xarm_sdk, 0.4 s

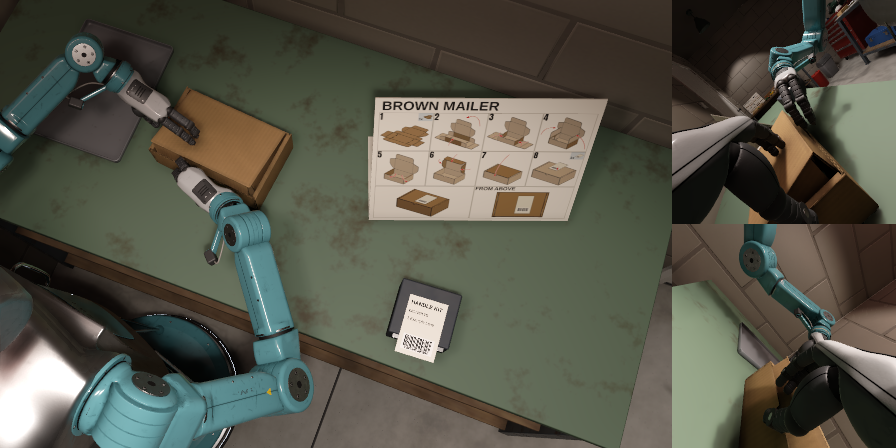R 451 -7 910, 28 43 -86, 18 86 49, 31, tips 15 24 124, 21 70 125, 4 70 126. L 522 86 921, 2 -30 -95, 1 95 -30, 87, tips 15 4 124, 21 -99 125, 4 -97 125. Base. Camera 178 -479 2173, 25 13 -96, 48 -87 0
right.set_servo_cartesian([451.4, -7.3, 909.8, 150.4, 9.6, 162.9])
right.set_gripper_position(277)
right.move_thumb(14.8, 23.7, 124.4)
right.move_index(20.8, 69.7, 125.2)
right.move_middle(3.8, 70.2, 125.6)
left.set_servo_cartesian([522.2, 85.6, 920.9, -162.3, 1.4, -180.0])
left.set_gripper_position(770)
left.move_thumb(15.3, 3.8, 124.2)
left.move_index(20.7, -99.4, 125.3)
left.move_middle(4.0, -97.0, 125.1)
base.move(0.0, 0.0, 0.0)

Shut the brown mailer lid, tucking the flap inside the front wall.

right.set_servo_cartesian([424.2, -35.9, 944.4, 149.5, 9.9, 161.7])
right.move_thumb(14.6, 23.9, 124.3)
right.move_middle(3.3, 70.9, 125.6)
left.set_servo_cartesian([518.4, 89.9, 910.7, -168.0, 2.7, -181.6])
left.set_gripper_position(757)
left.move_thumb(15.1, 3.4, 124.3)
left.move_index(21.5, -96.4, 124.9)
left.move_middle(4.1, -97.2, 125.1)
